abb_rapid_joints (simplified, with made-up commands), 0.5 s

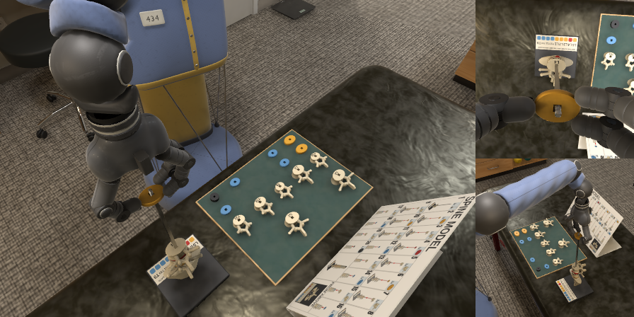R joints 139 29 -129 97 -74 39 42, 775 -214 1081, 0 0 -100, -31 95 0, 35, tips 0 -30 159, 15 28 160, -15 28 160. Torso joints 521. Base. Camera 1097 -186 1551, -56 23 -79, 41 91 -3
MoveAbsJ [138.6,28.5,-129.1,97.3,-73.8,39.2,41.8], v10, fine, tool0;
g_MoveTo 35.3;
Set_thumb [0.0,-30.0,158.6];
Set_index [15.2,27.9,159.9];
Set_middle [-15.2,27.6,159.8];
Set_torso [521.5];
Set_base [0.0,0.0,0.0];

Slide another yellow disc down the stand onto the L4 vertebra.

MoveAbsJ [137.1,40.0,-125.5,109.6,-61.8,22.5,51.1], v100, fine, tool0;
g_MoveTo 20.6;
Set_thumb [0.0,-25.4,157.0];
Set_index [15.2,22.9,157.9];
Set_middle [-15.2,22.6,157.8];
Set_base [0.1,0.1,0.0];
